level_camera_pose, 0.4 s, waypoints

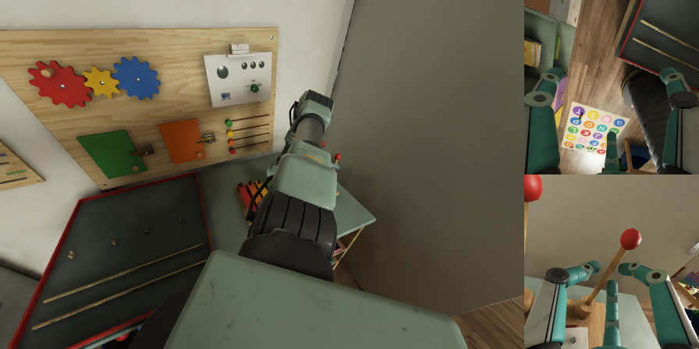R 298 464 557, 99 3 14, 14 1 -99, 29, tips 0 -28 147, 18 10 146, -16 10 147. L -565 300 -52, 0 100 0, 27 0 96, 142, tips 0 82 147, 71 -41 147, -71 -41 147. Base. Head -75 41. Camera 591, 0 66 75, 100 0 0
R575616389599503514514501401029t500500500i500500500m500500500 L359575237500600500527500596142t500500500i500500500m500500500 B500500500 E500500

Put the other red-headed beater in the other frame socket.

R573616389599503514514501401036t500502500i505503500m494503500 E501500
